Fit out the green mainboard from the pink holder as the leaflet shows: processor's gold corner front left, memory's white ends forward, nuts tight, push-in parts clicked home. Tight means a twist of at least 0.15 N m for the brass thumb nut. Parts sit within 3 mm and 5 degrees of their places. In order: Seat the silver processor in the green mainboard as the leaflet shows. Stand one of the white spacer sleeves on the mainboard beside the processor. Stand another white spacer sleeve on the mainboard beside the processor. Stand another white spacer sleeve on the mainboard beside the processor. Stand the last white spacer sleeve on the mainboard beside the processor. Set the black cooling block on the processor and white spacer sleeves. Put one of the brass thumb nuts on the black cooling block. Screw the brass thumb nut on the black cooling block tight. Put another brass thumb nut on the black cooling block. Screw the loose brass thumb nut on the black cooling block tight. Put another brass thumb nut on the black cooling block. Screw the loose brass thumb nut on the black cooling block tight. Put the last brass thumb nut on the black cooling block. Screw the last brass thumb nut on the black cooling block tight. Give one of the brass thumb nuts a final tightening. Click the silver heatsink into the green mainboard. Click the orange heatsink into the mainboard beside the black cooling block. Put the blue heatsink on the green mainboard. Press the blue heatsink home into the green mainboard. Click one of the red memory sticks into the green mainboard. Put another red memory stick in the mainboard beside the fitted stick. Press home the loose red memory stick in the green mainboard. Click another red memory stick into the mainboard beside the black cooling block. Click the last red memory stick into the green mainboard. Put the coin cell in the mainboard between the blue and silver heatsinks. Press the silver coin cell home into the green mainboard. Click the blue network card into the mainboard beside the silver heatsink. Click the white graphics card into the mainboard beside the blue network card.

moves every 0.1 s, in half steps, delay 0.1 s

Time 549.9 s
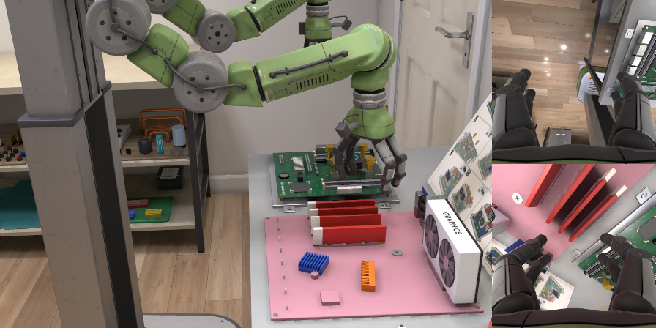C524 R555627506503600500432502574081t518451646i518548646m482549647r482452647e477573502 L544607632500600500506500400126t518574647i518426647m482426647r482574647e476572608

R479504433501540501500
R479502433500540500500
R480502431500538500500
R480502431500538500500
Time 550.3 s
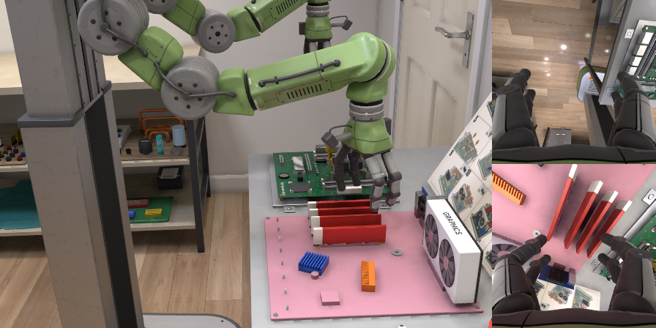C524 R551628492503600500456501590081t518451646i518548646m482548647r482452647e473575499 L544607632500600500506500400126t518574647i518426647m482426647r482574647e476572608

R480504428499540501500
R479504427499540501500
R481502423500540500500
R479504418500540500500
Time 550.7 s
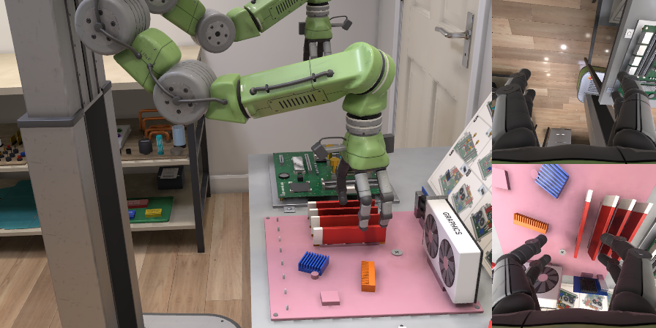C524 R546629475502600500487500599081t518451646i518548646m482548647r482452647e470576494 L544607632500600500506500400126t518574647i518426647m482426647r482574647e476572608

R478510414500538500500
R478516414500536500500
R485526430500528500500
R489536450500520500500
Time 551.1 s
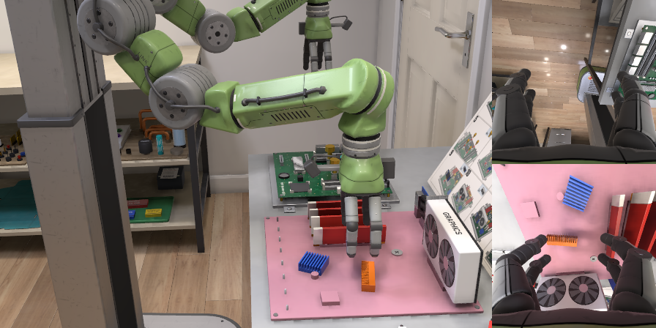C524 R543631459502600500510500599081t518451646i518548646m482548647r482452647e470576490 L544607632500600500506500400126t518574647i518426647m482426647r482574647e476572608

R493536474499510499500
R496526490
R499514501
hold
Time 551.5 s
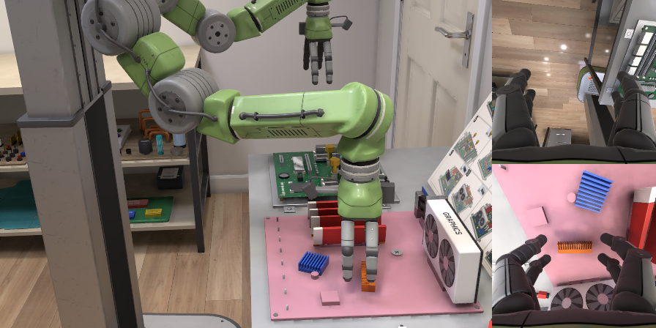C524 R542638455503600500516500599081t518451646i518548646m482548647r482452647e470578488 L544607632500600500506500400126t518574647i518426647m482426647r482574647e476572608

hold
hold
hold
hold
hold
R499498501
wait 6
R497510500500502503500
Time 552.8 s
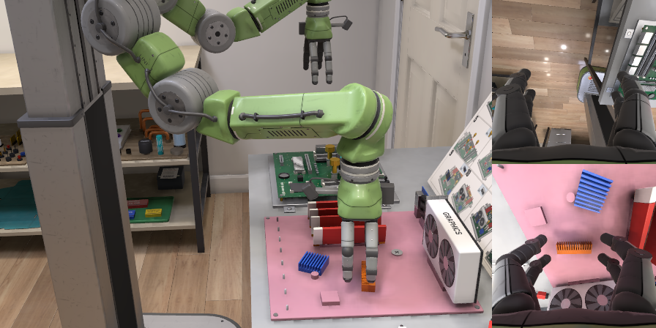C524 R542638455503600500516500599081t518451646i518548646m482548647r482452647e470578488 L544607632500600500506500400126t518574647i518426647m482426647r482574647e476572608

R496522501
R499530501501502504500
R499530501
R500522500
